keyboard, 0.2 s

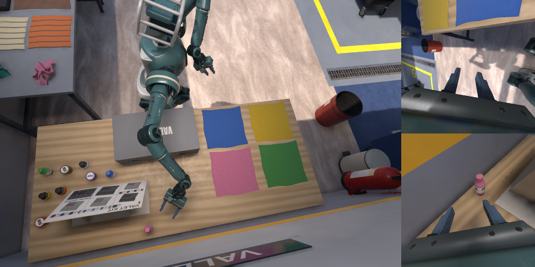R -57 1168 -58, -39 57 -73, -88 0 47, 66. L 172 1096 779, 56 82 -5, -82 57 4, 36. Base. Camera 1287, 9 94 32, 99 -10 0

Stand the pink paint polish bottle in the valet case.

R> a4 f4 s6
